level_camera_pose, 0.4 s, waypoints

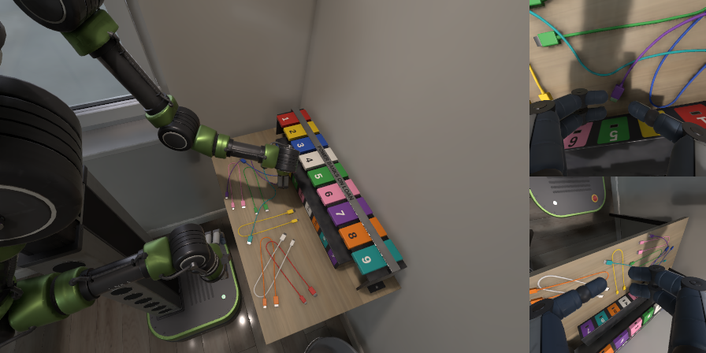R -118 733 255, 6 81 58, -27 -54 79, 25, tips 0 -22 130, 12 21 130, -12 21 130. L 77 864 588, 0 100 0, -3 0 100, 24, tips 0 21 129, 12 -20 130, -12 -20 131. Base. Camera 910, 1 82 58, 100 -1 0
R470683314506581558473446579025t500500500i500500500m500500500 L519716397500600500497500600024t500500500i500500500m500500500 B500500500

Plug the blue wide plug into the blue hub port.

L521721397500600500506500600025i500501499
